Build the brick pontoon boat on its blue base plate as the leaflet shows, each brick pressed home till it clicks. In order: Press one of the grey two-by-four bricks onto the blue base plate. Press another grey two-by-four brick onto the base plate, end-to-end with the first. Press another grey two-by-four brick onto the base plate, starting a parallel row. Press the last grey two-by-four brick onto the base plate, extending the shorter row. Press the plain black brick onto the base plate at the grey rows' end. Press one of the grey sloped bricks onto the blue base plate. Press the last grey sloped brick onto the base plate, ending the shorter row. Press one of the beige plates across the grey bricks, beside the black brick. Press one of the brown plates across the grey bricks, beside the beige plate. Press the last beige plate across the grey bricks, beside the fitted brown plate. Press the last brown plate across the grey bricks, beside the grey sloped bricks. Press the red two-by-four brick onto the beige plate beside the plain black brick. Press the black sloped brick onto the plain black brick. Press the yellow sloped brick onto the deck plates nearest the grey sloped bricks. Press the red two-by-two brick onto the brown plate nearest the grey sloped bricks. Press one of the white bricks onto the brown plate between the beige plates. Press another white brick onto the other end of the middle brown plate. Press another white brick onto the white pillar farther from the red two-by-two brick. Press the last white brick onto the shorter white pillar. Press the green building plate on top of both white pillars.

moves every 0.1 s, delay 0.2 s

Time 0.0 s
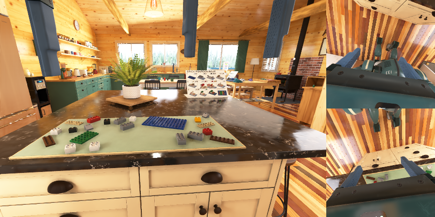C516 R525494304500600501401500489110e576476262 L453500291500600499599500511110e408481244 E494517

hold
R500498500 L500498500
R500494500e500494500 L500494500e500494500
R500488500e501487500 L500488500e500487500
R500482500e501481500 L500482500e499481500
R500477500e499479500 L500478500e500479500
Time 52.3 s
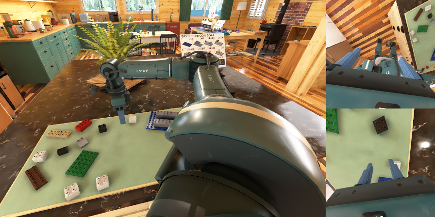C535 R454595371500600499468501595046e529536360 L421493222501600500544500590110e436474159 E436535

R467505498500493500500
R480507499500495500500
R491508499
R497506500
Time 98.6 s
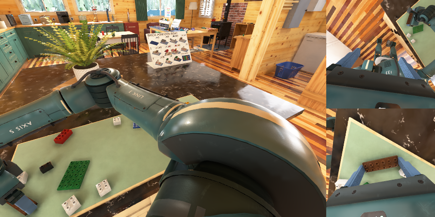C535 R402606295499600501407499537095e465540335 L421493222501600500544500590110e437474159 E436535

R516477519500508500500
R526483530499510499500
R532490537499511499500
R535494540500512500500
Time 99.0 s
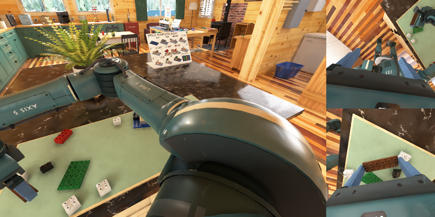C535 R405597300499600501410499543095e469535339 L421493222501600500544500590110e437474159 E436535

R537497541501513500500e543496525
R537499541500513499500e545496522
R537499542500513499500
R536500542500513499500
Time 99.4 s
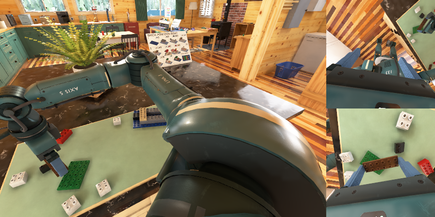C535 R420594316499600500419499558095e486533351 L421493222501600500544500590110e436474159 E436535

R536500542500513499500
R536500541500513500500
R537500541500513500500
R537500542500513500500
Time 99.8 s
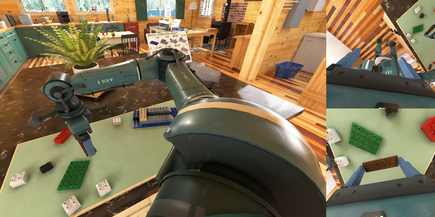C535 R437594336500600500433500574095e506534358 L421493222501600500544500590110e436474159 E436535

R536500541501513499500
R537501541501513499500
R536501541500513500500
R537500541500513500500
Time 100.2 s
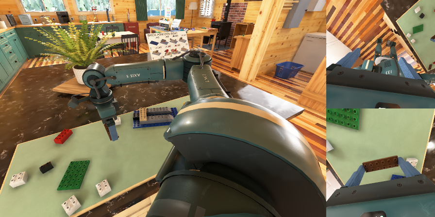C535 R453594354499600500449500586095e526536360 L421493222501600500544500590110e436474159 E436535

R537500542500513499500
R536501541500512499500
R535502540501512500500
R534503538501512500500
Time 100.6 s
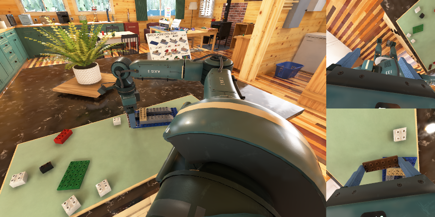C535 R468594372499600499466501594095e541539358 L421493222501600500544500590110e436474159 E436535

R529504532500510500500
R523505525500508500500
R514507516501506499500
R507508508
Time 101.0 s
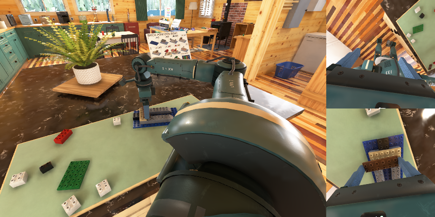C535 R481595387499600499482501598095e549540355 L421493222501600500544500590110e436474159 E436535

R502506503500501500500
hold
hold
hold
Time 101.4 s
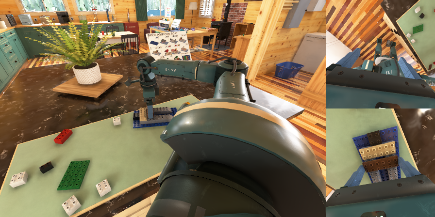C535 R484598390499600500486500599095e551540355 L421493222501600500544500590110e437474159 E436535

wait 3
R500503499
R499506499
R499508500
R499507500
R499504500
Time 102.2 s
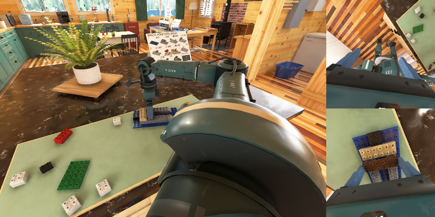C535 R484599390499600500486500599095e551540355 L421493222501600500544500590110e436474159 E436535

R499502500
R500501499
R501502498
R501505499
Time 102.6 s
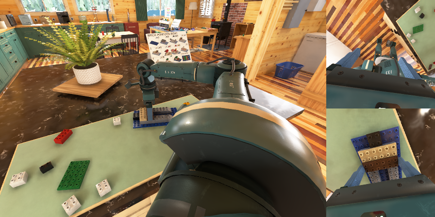C535 R483601390499600500486500599095e550540355 L421493222501600500544500590110e436474159 E436535

R500509500
R500512500
R500515500
R500515500
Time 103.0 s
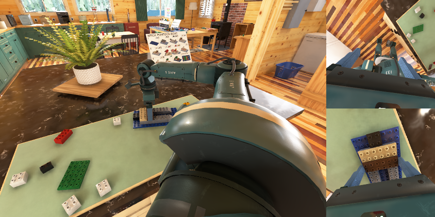C535 R483601390499600500486500599095e550540355 L421493222501600500544500590110e436474159 E436535

hold
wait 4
R501507500
R501502500499500499510
R500501500499500499509
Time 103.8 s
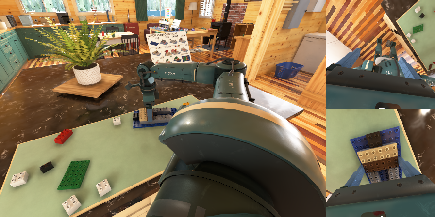C534 R483602390499600500486499599095e550540355 L421493222501600500544500590110e436474159 E436535

R500500500500500500500
hold
R500498500
R500492501
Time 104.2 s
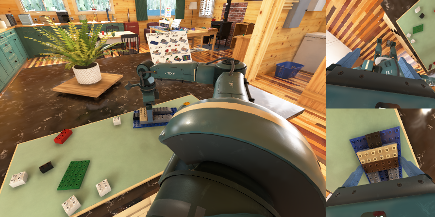C535 R484603390499600500486500599104e550540355 L421493222501600500544500590110e437474159 E436535

R502486501500502500500
R511485502500506500500
R522487505500509500506
R533491508500513500500
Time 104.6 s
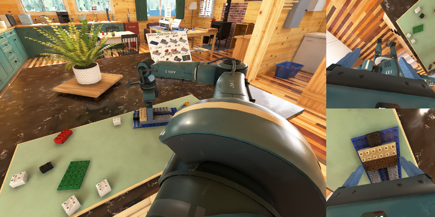C535 R484600390499600500486500599104e551540354 L421493222501600500544500590110e437474159 E436535

R541494509500516500500
R545497510500518500500
R547498510500518500500
R547499510500518500500
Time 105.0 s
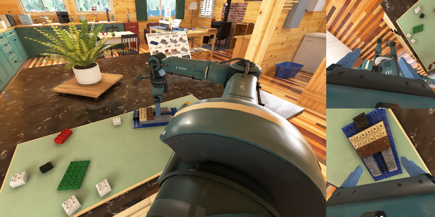C535 R497595393499600500505500600110e560540350 L421493222501600500544500590110e436474159 E436535

R547500510500518500500e521505483
R547501511500518500500
R546502510500518500500
R546502510500518499500
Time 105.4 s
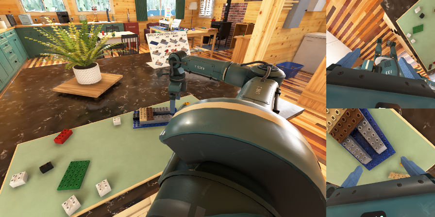C535 R517595397499600500532501595110e570541343 L421493222501600500544500590110e436474159 E436535

R544502510500517500500
R538504508500515500500e509502491
R530506506500512500500e507504492
R518507504500507499500
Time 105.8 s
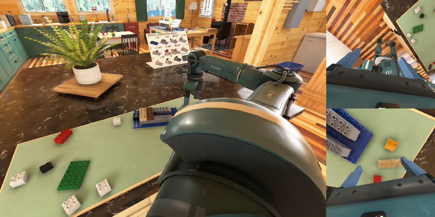C535 R534596401499600500553501585110e576541338 L421493222501600500544500590110e436474159 E436535

R508508502500503499500
R502506501
R500503500
hold
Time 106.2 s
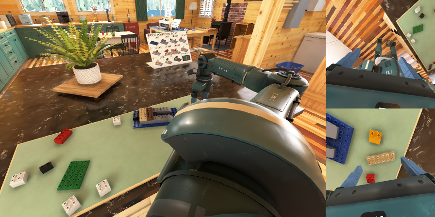C535 R545599404499600500565501576110e578543336 L421493222501600500544500590110e436474159 E436535

hold
hold
R500506500
R500512500
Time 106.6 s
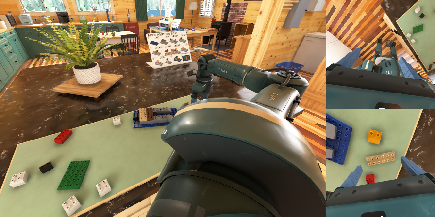C535 R545600404499600500565501576110e578543336 L421493222501600500544500590110e436474159 E436535

R499516500
R499516500
R500514500
R501511500500500500460
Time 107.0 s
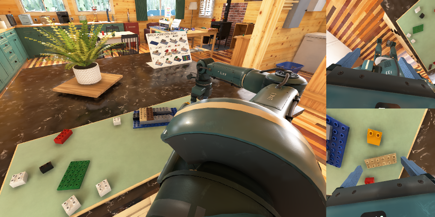C535 R545604404499600500565501576110e578543336 L421493222501600500544500590110e436474159 E436535

R500507500500500501460
R500505500500500500460
R500502501501500500460
R500502500500500500490
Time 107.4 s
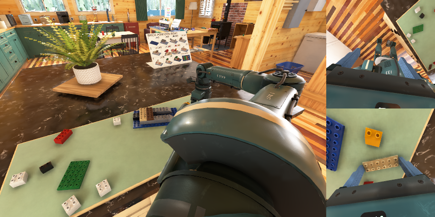C535 R545609404498600499565501576095e578543337 L421493222501600500544500590110e436474159 E436535

R500502500500500500490
R500502500500500500490
hold
hold
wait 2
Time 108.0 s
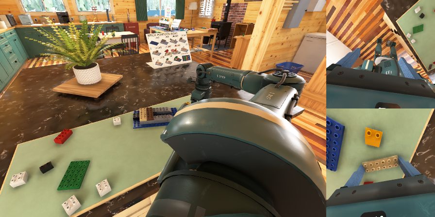C535 R545609404498600500565501576095e578543337 L421493222501600500544500590110e436474159 E436535

R500493500
R499484500e501502499
R497476500500497500500e501501499
R491474498500493500500e500498500
R480478495500488499500e497498503
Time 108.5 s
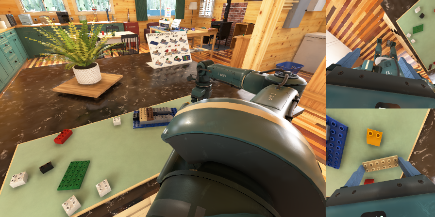C535 R544605404498600500565501576095e578543336 L421493222501600500544500590110e436474159 E436535

R468484493500485499500
R461490491500483500500
R459494490500482500500
R457496490500481500500
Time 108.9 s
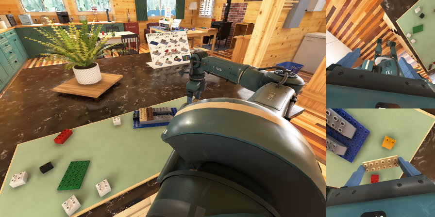C535 R534596401499600500549500587095e577542338 L421493222501600500544500590110e436474159 E436535

R457499490499481500500
R457500490499481501500
R458501490500482501500
R458501490500482500500
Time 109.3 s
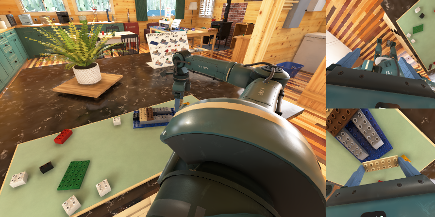C535 R519595397499600500527500596095e571541343 L421493222501600500544500590110e436474159 E436535

R458502490500482500500
R463504491500484501500
R470506493500487501500
R482508496500492500500
